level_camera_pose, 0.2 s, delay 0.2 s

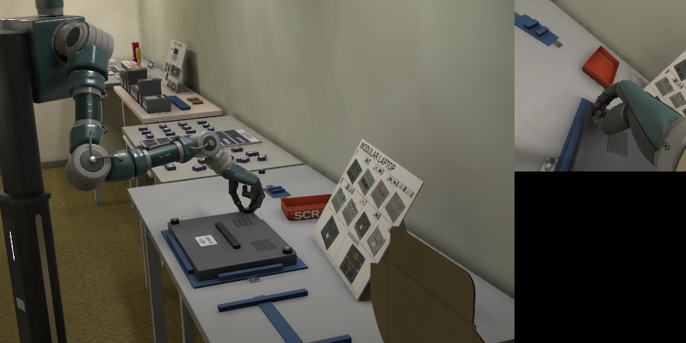R -59 654 1907, 3 100 1, 98 -3 20, 15, tips 14 33 123, 23 61 124, 7 64 126, -10 43 56, -22 42 51. Base. Camera 704, -1 28 96, 100 4 0
R485663727503600501598497520015t500500500i500500500m500500500r500500500l500500500 B500500500

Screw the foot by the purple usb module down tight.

R485664727502600500599498484000t506516495i499494498m498485493
